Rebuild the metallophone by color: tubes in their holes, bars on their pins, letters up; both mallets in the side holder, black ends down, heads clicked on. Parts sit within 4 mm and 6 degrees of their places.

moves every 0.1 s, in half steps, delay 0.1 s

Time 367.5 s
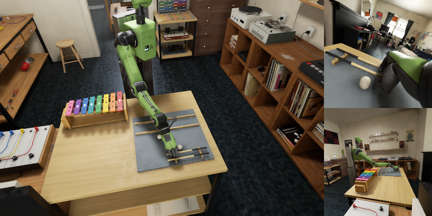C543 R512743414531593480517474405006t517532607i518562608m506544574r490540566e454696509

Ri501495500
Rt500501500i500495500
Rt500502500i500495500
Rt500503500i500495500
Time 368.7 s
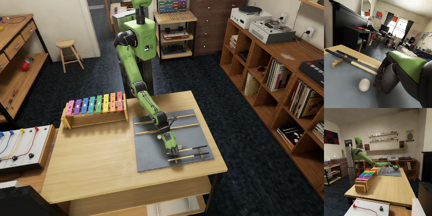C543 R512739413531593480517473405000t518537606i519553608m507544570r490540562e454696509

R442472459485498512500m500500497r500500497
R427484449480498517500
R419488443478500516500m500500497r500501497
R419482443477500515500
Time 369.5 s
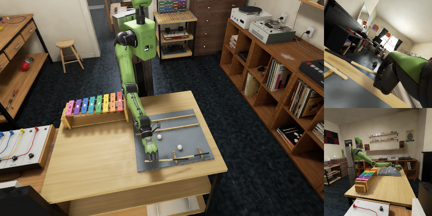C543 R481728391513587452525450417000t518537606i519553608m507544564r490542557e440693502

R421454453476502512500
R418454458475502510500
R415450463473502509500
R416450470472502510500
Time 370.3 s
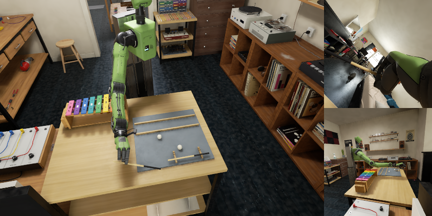C543 R446706375500562422533426441000t518538606i519553608m507545563r490542556e422689498

R425440502471496512500
R427446512470492514500
R436458523471488517500
R451470533473484518500
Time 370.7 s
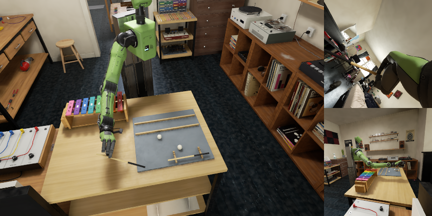C543 R429693376498544410544420460000t518538606i519553608m507545563r490542556e408688500

R463482542477480519500
R468488544478478520500
R470490545480478521500
R472492546481478519500
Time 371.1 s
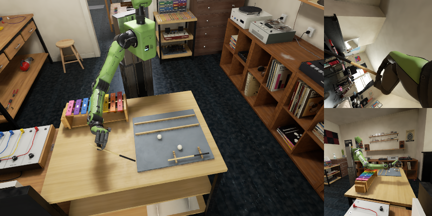C543 R421688384507528404560422482000t517538606i519553608m507545563r490542556e393688505

R473492547483476520500
R471488548484476523500
R473486547484476523500
R476484546485476521500
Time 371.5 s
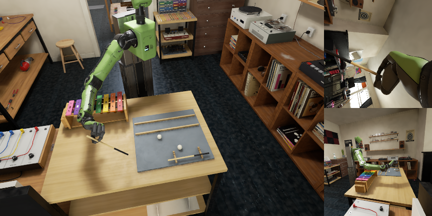C543 R416686394520517404573432503000t517538606i519553608m507545563r490542556e381683510

R478484547485476521500
R478484547486476522500
R478484547486476522500
R478482547486474522500
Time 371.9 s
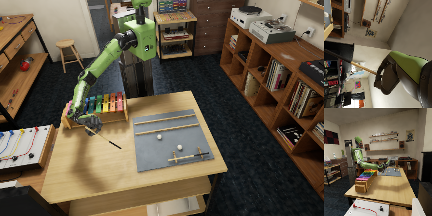C543 R411682404535511407581446524000t517538606i519553608m507545563r490542556e373676512

R478482547486474522500
R479480545486476522500
R479480545486476522500i505478481r500501499
R481480546486474522500
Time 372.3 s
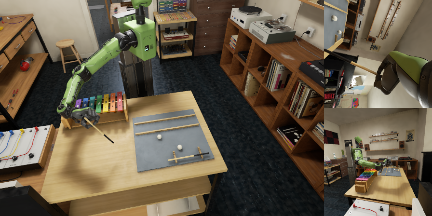C543 R407678414550509414582464544000t517538606i519553608m507545563r490542556e367667513

R478480547486474522500
R479480545486474522500
R480480544488474523500
R480480544488474523500
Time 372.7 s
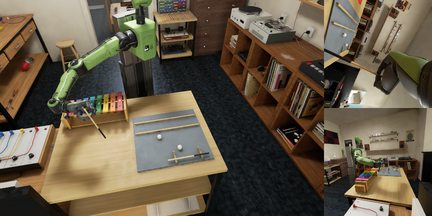C543 R403674425565510424576483563000t517537606i519553608m507545563r490543556e363657513

R482480540489476521500
R486482536491478518500
R490488524494484512500
R496494512
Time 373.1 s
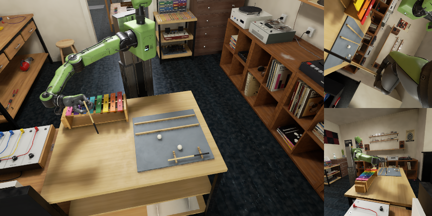C543 R399671433575515436565498576000t517537606i519553608m507545563r490543556e362647512

R500498504499498502500
R499500502
hold
R500494500
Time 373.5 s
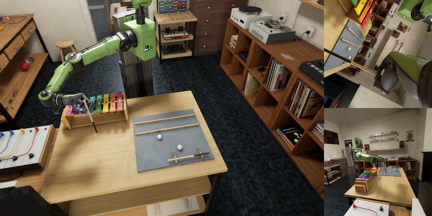C543 R399670434576516437564500577000t517537606i519553608m507545563r490543556e363646512

R500482500e500482500
R502466501e500466500
R502456501e500456500
R501460503e500462500
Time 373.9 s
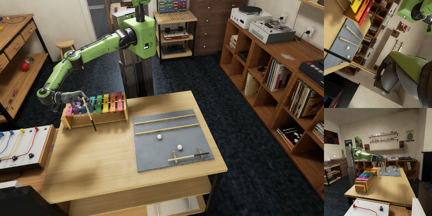C543 R399665434576516437564500577000t517537606i519553608m507545563r490543556e363642512

R499472502e500472500
R500490500
hold
hold
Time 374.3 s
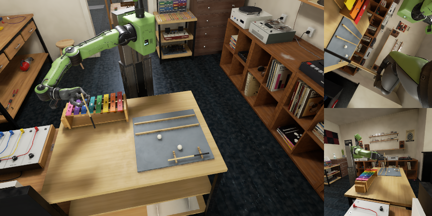C543 R399661434576516437564500577000t517537606i519553608m507545563r490543556e363635512

Rt503521487
hold
B500500499
B500500491
B500500478
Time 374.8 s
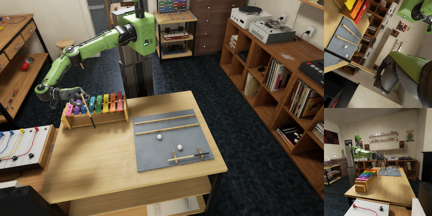C543 R398660434576516437564500577000t518538606i519553608m507545563r490543556e362636512

R497498501 B500500463
B500500450
R497498503 B500500439
R497500503 B500500432
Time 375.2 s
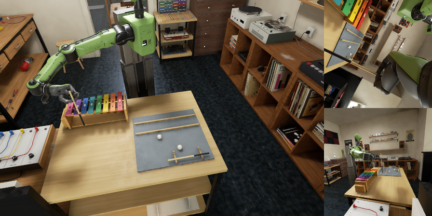C543 R378660441568516428573500568000t518538606i519553608m507545563r490543556e354636521

B500500428
B500500426
B500500426
B500500431
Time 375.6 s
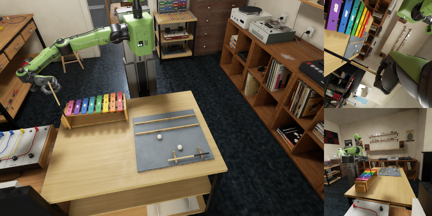C543 R343660461550516415586500551000t518538606i519553608m507545563r490543556e337636544

B500500437
B500500446
B500500456
R504498498 B500500469
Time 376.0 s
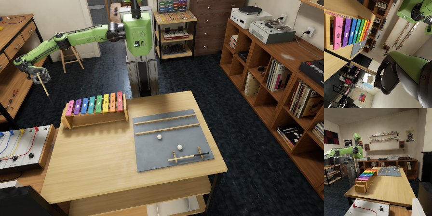C543 R318660483534516407594500535000t518538606i519553608m507545563r490543556e327636566

B500500484
R506500496
hold
R502500498
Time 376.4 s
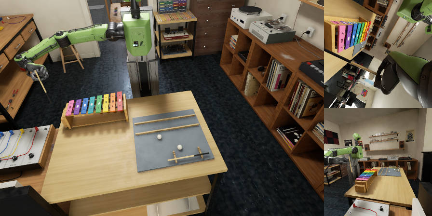C543 R314660488530516406595500531000t518538606i519553608m507545563r490543556e325636574

hold
hold
R517502486502500500500
R535506469
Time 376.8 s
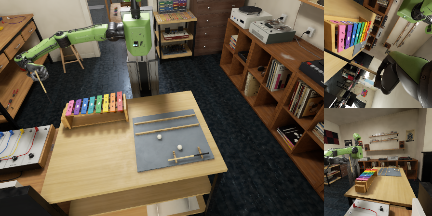C543 R314660488530516406595500531000t518538606i519553608m507545563r490543556e325636574

R549508460504500500500
R552510457504502500500
R549522460504506500500
R541538466502510500500
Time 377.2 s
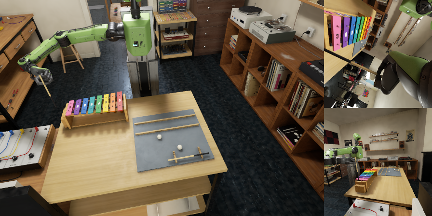C543 R324663479530518406595499530000t518538606i519553608m507545563r490543556e325635573

R526554478502512500500
R513560491502512500500
R504556498500512500500
R502544500500510500500
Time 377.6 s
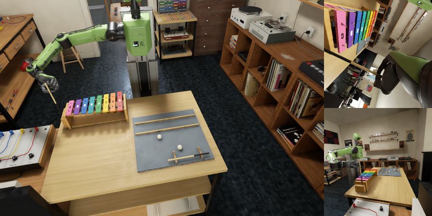C543 R329674475522520404598498522000t518538606i519553608m507545563r490543556e325639575

R502524502
Rt504520488i506478480
hold
R500498500
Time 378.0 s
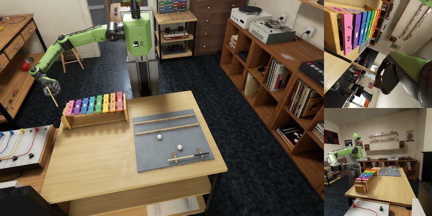C543 R329679475518519404598498518000t518537606i519553608m507545563r490543556e325643576

hold
hold
hold
R500498500
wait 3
R500502500500500502500
R502506500500500504500
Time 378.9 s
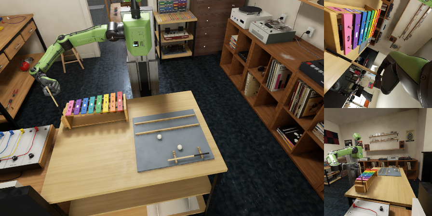C543 R329679475518520404598498518000t518537606i519553608m507545563r490543556e325643576

R504510500501500506500
R502512500
R500514500500502502500
R500516500500504502500
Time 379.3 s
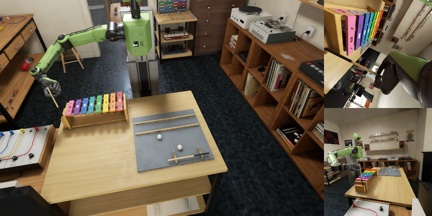C543 R329681475517520404598502518000t518537606i519553608m507545563r490543556e325642576

R502510500
R502504500
hold
hold
R500516500500504500500
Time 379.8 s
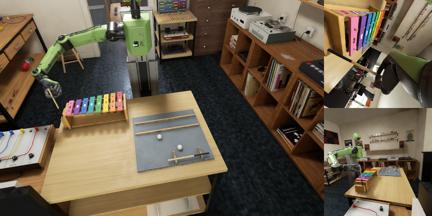C543 R329683475516520403599502516000t518537606i519553608m507545563r490543556e325643577

R502534500500510500500
R502546500500512498500
R500548500500514500500
R502546502502514500500
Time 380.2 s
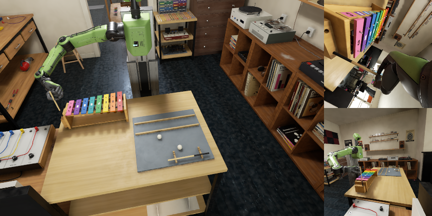C543 R329689475510520403599502511000t518537606i519553608m507545563r490543556e326647578

R502538500502512500500
R502522500
R500508500500502500500
R500500500
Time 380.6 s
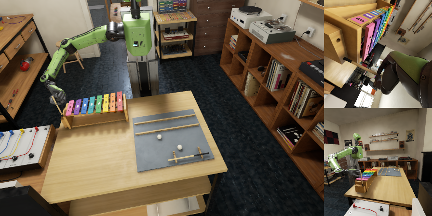C543 R329697475502521402600502502000t518537606i519553608m507545563r490543556e327652581

hold
Rt502516492i504482486
Rt501506498i502493496
Rt500499500i500501500
Rt500498500i500502500
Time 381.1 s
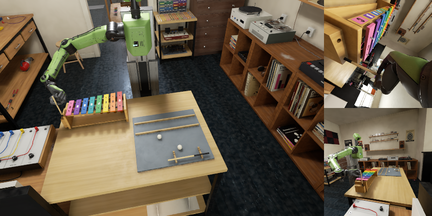C543 R329697475502521402600502502000t518537606i519553609m507545563r490543556e327652581

Rt499496500i498503499
Rt500495500i499504500
Rt499490500i498513500m500499505r500498504
Rt499493500m500498507r500497506
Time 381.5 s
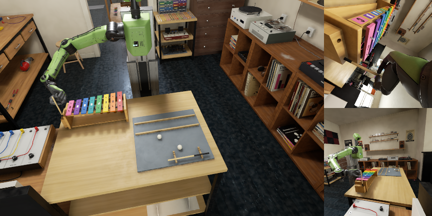C543 R329697475502521402600502502002t518533606i519556608m507545563r490543556e327652581

Ri499509499m500498508r500497507
Rt500499500m499500506r500499506
R500498500m499501504r500500505
R501492506500494500500m500501503
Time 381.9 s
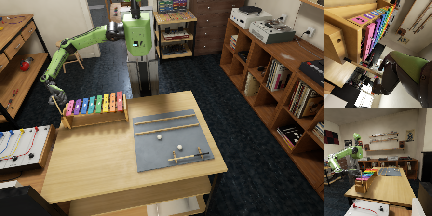C543 R329697475502521402600502502014t517527606i517568608m507543571r490540563e327652581

R499484514500488500500
R496476522500482500500m500500501
R488466525500480498500
R467456515503492490500
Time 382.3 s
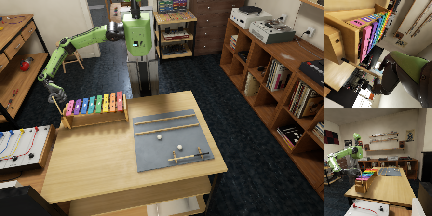C543 R329694478510521403599502510014t517526606i517568608m506544574r490540566e326649580

R448452499506508479500
R448456481506520475500
R461462467504524476500
R478470456504526478500
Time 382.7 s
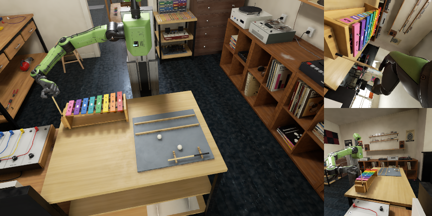C543 R319684478510523403599489507014t517526606i517568608m506544574r490540566e326648578

R491476449504526478500
R503482446504526476500
R511488445502526476500
R515490446502526476500
